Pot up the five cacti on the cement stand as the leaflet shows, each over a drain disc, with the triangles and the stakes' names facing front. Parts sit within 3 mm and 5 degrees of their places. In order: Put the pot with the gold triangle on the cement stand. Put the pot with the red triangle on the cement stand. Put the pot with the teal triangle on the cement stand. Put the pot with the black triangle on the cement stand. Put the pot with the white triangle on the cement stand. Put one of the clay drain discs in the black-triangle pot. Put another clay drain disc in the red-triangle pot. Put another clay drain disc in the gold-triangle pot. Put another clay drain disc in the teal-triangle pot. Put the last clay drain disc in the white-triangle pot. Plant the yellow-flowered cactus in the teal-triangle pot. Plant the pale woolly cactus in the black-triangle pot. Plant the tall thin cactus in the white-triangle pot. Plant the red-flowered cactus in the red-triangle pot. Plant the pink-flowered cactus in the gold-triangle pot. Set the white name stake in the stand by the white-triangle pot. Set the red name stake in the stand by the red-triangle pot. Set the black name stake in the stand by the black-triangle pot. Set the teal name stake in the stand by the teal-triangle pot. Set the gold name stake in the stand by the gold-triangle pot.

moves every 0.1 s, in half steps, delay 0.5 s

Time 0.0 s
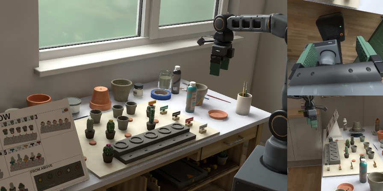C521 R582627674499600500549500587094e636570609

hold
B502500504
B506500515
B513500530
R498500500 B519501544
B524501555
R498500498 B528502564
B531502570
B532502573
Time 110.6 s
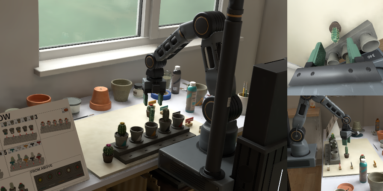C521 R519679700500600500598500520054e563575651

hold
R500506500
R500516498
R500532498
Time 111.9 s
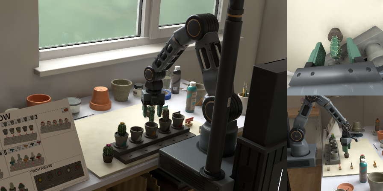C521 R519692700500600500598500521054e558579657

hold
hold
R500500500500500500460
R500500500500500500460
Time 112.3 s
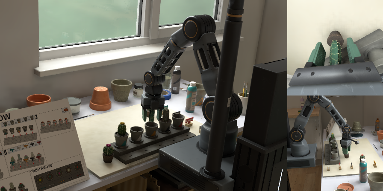C521 R519696700500600500598500521054e556581660

R500500500500500500460
hold
R500500500500500500460
R500500500500500500460
R500500500500500500467
hold
R500496500
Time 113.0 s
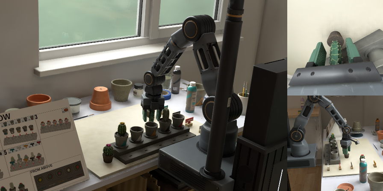C521 R519696700500600500598500521042e556581660

R500478498
R499454494
R493428480500498500500
R486414465500496500500
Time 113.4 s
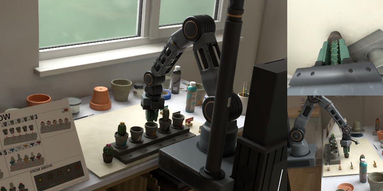C521 R519696700500600500598500521022e556581660

R478416443500492500500
R473428426498488500500
R469448415498484500500
R468464407500482500500
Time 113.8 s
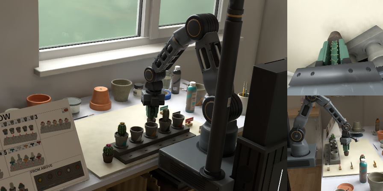C521 R519687698500600500598500521021e560577654

R465480402500482500500
R465492400498482500500
R465500404498484500500
R467506411498486500500
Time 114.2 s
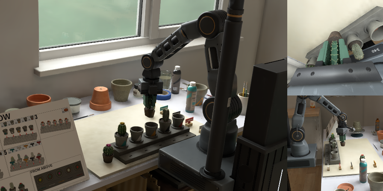C521 R514671683500600500596500529021e568572641

R479514437
R488520467498496502500
R494514487
R499504496500498500500
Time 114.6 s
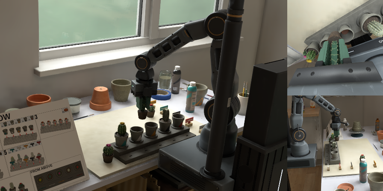C521 R506668662500600500591500541021e571571635

hold
R500500500
hold
hold
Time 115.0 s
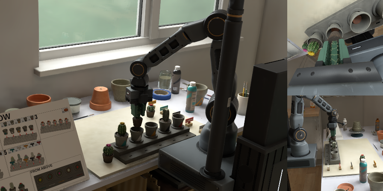C521 R503671653500600499589500545021e569571634

R501504496
R501510494
R501522496
R500532498
R500536500
R500534500
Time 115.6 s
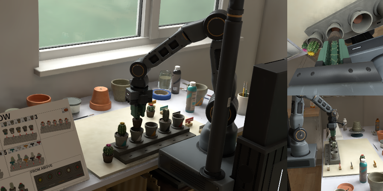C521 R503672652500600500589500545021e569571634

R500528500
R500520500
R500512500
R500508500
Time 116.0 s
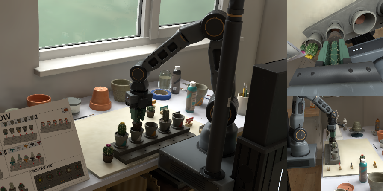C521 R504676652500600500589500545021e566572635

R502504500
hold
hold
R502502500500500500510
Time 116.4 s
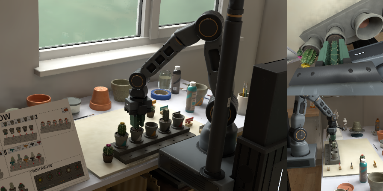C521 R503683652500600500589500545021e561573636

R500502500500500500509
hold
hold
hold
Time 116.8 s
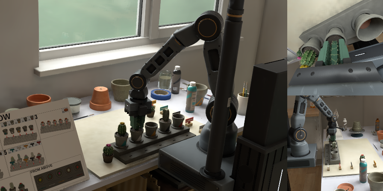C521 R503683652499600500589501545021e561573636

R502500500
hold
R500500500
hold
hold
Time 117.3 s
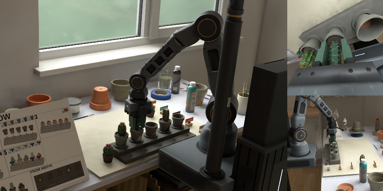C521 R504683652500600500589500545030e561573636

hold
R500476500500500500524
R500452500
R500432500
R501424506
R506440534500498498500
R513466565500496498500
R518484591498494500500
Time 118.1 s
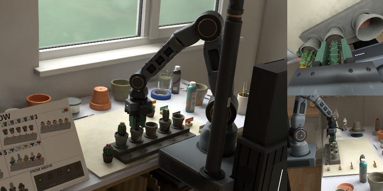C521 R503680652499600500589501545030e565572635

R522492604500492500500
R523496610500490498500
R520500611500490498500
R521504609502490500500
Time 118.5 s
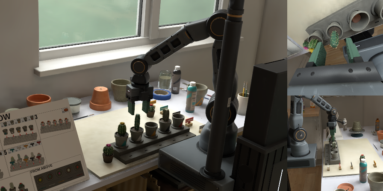C521 R504667654500600500589500546054e572571634

R523506610502488500500
R522512612502488500500
R520518611500488500500
R521524608500488500500
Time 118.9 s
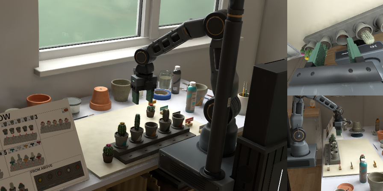C521 R508664679500600499586500552054e569572640

R521532606502490498500
R520544603502492498500
R519554599502492500500
R518566582502494500500
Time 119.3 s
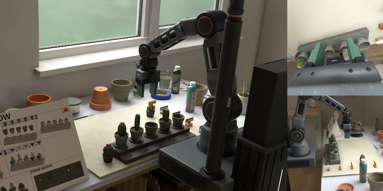C521 R512665699500600499581501558054e565574648

R513574563502496500500
R505566538
R501550514500498500500
R502526502
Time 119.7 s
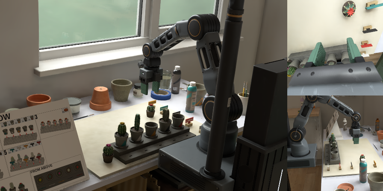C521 R517673725500600499576500565054e558583667

R500510500
hold
hold
hold
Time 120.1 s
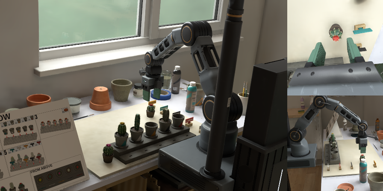C521 R519687737500600499575500566054e555591676

hold
R500518500
R500536500
R502538502
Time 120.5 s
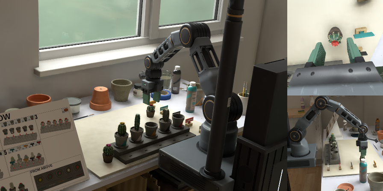C521 R519689736500600499574500567054e555592677

R502528500
R500518500
R498512500
R500506500
hold
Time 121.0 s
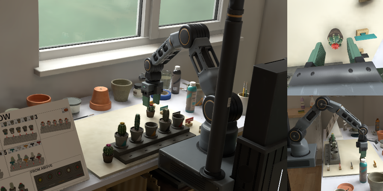C521 R519693736500600499574500567054e554593678

R500500500
hold
R498500500500500500460
R500500500500500500460
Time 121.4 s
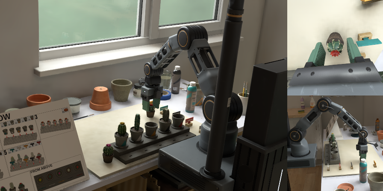C521 R519698737500600499574500567054e553595680

R500500500500500500460
hold
R500500500500500500460
R500500500500500500462
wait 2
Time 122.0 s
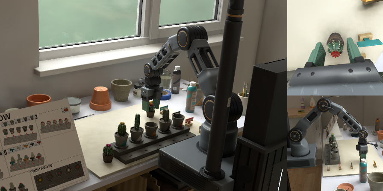C521 R519698737500600499574500567047e553595680

R500496500
R500476498
R503452494
R514426480
R525412464
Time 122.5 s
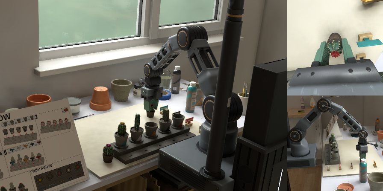C521 R519698737500600499574500567033e553595680

R537416444
R545430429
R552448418
R557464411
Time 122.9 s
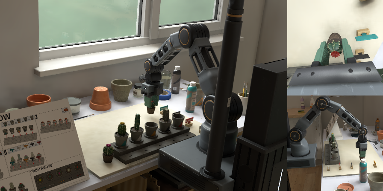C521 R520691736500600500574500567033e554593678

R560482405
R562492404
R560500407
R554504414
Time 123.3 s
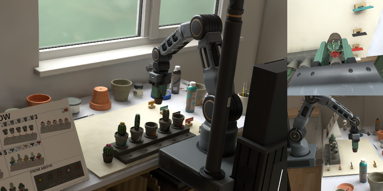C521 R530673720500600500574500567033e566577659

R537512440
R522518467
R508516487
R503506496
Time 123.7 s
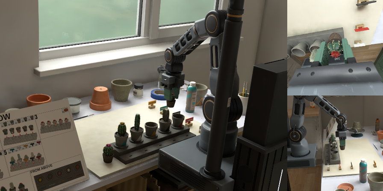C521 R543671700500600500574500567033e576571641

hold
hold
R500504502
R497512504
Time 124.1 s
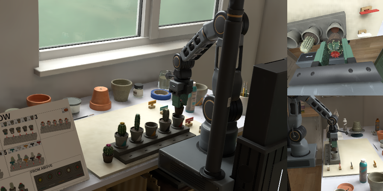C521 R548674692500600499574500567033e580570634

R497530504
R500544502
R500542498
R500530498
R500520500
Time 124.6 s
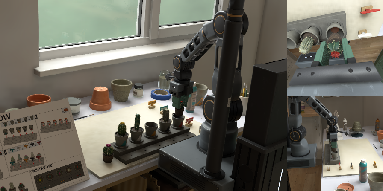C521 R548675692500600499574500567033e579570636

R500514500
R500506500
hold
hold
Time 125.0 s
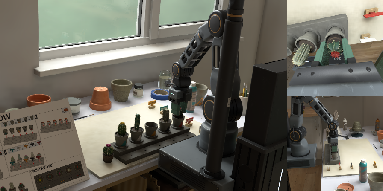C521 R548683692500600499574500567033e576571641

R500500500500500500511
hold
hold
hold
hold
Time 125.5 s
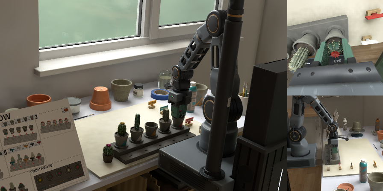C521 R548685692500600500574500567033e575572644

hold
hold
hold
R502478500500500500510
R498454500
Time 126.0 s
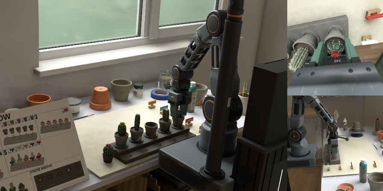C521 R548685692500600500574500567044e575572644

R488430490502496500500
R474422475500490500500
R457428458500482500500
R441442445500476500500
R432456437498470500500
R431466435498464500500
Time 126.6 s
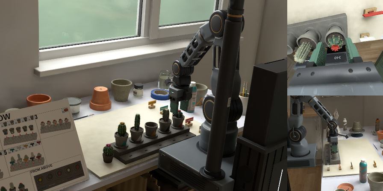C521 R547676691500600500574500568054e579570636

R431476435498460500500
R431482433500458502500
R431488433500456502500
R429492432498454502500
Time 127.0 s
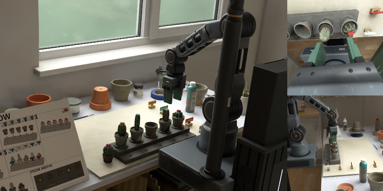C521 R536663680500600500561500579054e586570627

R429496432498454500500
R429502432498452500500
R431506433498452502500
R431512433498454502500
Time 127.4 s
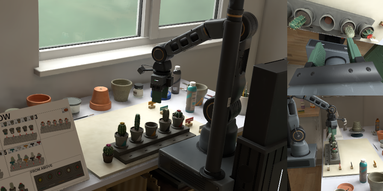C521 R521658665500600501534499594054e587570628

R431518433500456500500
R429526434500456500500
R429534434498460502500
R433542435498464502500
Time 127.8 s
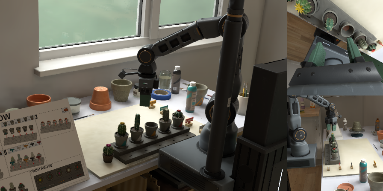C521 R506658650500600500500500600054e579570631

R436552438500468502500
R440564440500472502500
R452574453498480502500
R464580465498486500500
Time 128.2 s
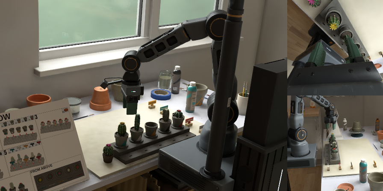C521 R492663636501600500469500595054e565572631

R479568482500492500500
R491550492
R498526498
hold
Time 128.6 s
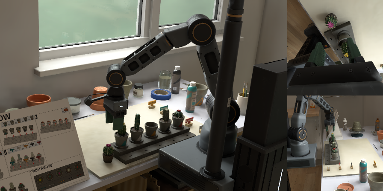C521 R480676623500600500450500587054e549578628

hold
hold
R504510503
R508520503
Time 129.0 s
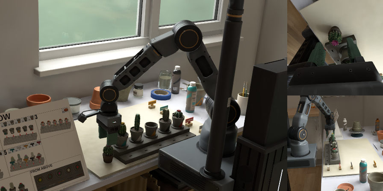C521 R477687621501600500447500585054e541582627

R506532503
R502538500
R500536498
R500526498
R500518500
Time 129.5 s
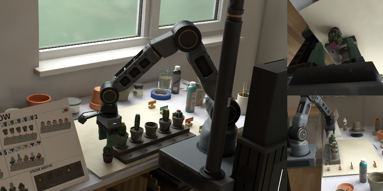C521 R477688621500600500447500585054e540582627

R500512500
R500506500
hold
hold
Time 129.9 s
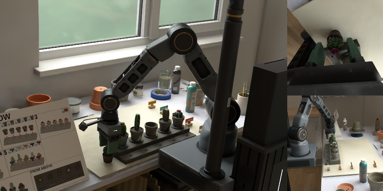C521 R478696621500600500447500585054e536585626

R500500500500500500460
R500500500500500500460
R500500500500500500460
hold
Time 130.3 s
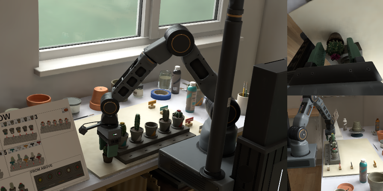C521 R478698621500600500447500585054e535586626

R502500502500500500460
R502500502500500500461
R500496500
R500480500
R500456502
R503430505
